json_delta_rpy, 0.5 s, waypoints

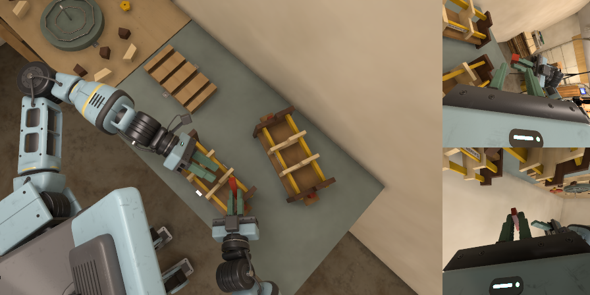R 461 5 282, 57 74 -36, -82 50 -28, 11. L 444 88 320, 39 -87 -30, -52 -48 71, 39. Base. Camera 385 -32 1137, 14 19 -97, 81 -59 0

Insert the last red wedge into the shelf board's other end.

{"right": {"position": {"x": 0.1, "y": -0.1, "z": -0.1}, "grip": 0.01}, "left": {"position": {"x": 21.1, "y": -46.9, "z": -20.8}, "rotation": {"roll": -1.1, "pitch": -0.7, "yaw": -0.1}}, "base": {"forward": 0.0, "left": 0.2, "turn_left": 0.0}}
